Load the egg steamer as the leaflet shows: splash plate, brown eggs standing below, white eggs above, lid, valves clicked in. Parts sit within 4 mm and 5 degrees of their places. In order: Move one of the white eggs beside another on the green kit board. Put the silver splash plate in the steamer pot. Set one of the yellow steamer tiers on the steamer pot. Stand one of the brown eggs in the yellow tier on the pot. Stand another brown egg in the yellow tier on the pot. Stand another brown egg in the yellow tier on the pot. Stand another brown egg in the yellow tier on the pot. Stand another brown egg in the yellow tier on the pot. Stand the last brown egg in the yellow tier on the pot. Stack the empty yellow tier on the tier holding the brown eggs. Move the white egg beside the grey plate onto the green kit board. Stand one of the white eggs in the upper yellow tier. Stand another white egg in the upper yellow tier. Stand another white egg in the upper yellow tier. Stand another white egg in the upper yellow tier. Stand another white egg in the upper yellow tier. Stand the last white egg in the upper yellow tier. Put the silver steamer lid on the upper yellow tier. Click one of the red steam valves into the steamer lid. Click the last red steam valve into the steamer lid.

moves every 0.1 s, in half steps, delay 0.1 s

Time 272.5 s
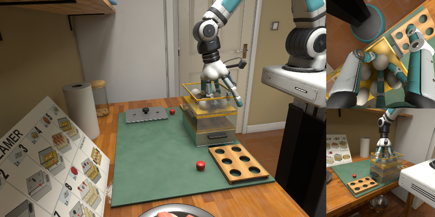C522 R553568436525597496404524484041t500472647i590471644m517523646r483523646l410471645e611439457

Rm501502500
Ri504499498m501501500r499501500l496499498
Ri504499498l495499498
Rl496499498
hold
Rt500498500
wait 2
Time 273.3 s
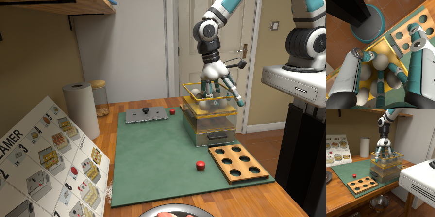C522 R553568436525597496404524484042t500471646i594470642m517524646r483524646l405470642e611439457

R500482504
R498462504
R496446504i507498496l494498497
R496440504i512496492l490496494
R498444502t500501500i514495490l488496492
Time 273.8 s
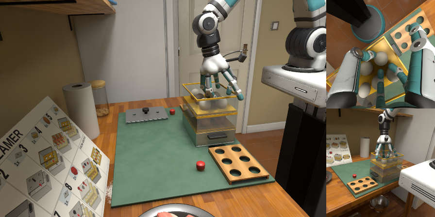C522 R552559436525597496404524484044t500470646i597469641m517524646r483524646l402469641e617437458

R500458502i512496491l489496491
R500478502l491497493
R502492502i504499496
Ri502499498l497499497
hold
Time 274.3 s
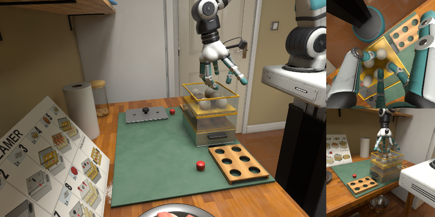C522 R552552436525597496404524484043t500471646i611464630m517524646r483524646l388464630e620437459

Rt500499500m501501500
Rt500491503i497501503m505508503r494507503l503501503
Rt500472506i488504510m517523506r483523506l511504509
Rt500455503i479507514m528538503r472539503l521507514
Rt500454498i477508514m529540497r471541497l523507514
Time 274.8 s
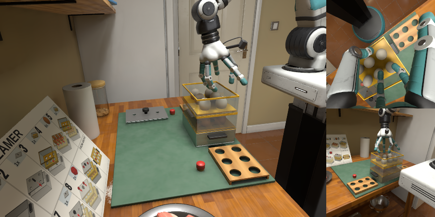C522 R552552436525597496404524484112t500435652i598468640m537551652r463551652l402468640e620437459

Rt500465494m521529494r479529494l517505509
Rr489515495
hold
hold
Rt500501500
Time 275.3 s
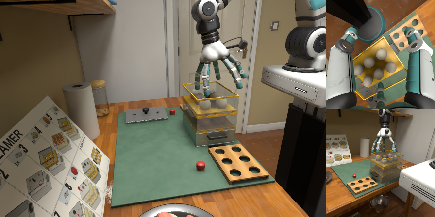C522 R552552436525597496404524484158t500409646i587472646m553573647r447573647l414472646e620437459

R497496508t500508500i496501500m498498500r502497500l503501500
R487492515500500502500t500512500i493502500m496495500r504494500l507502500
R476490524t500512500i491503500m495493500r505492500l509503500
R469488529500500504500t500509500i490503500m494492500r506492500l510503500
R467486531t500506500i490503500m494491500r506492500l510503500
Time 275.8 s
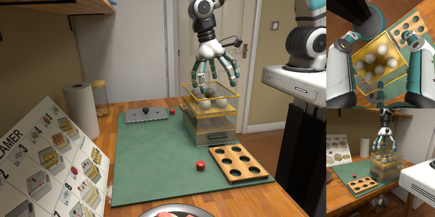C522 R547550440524597496404523484142t500423647i576475647m547565647r453564647l424475647e618437460

R467488531502500504500t500504500i490503500m494491500r506492500l510503500
R467490533502500504500t500504500i490503500m494491500r506491500l510504500
R467490533t500505500i489504500m493491500r507491500l511504500
R467492533502500504500t500506500i489504500m493491500r507491500l511504500
R465494531t500507500i489504500m493491500r507491500l511504500
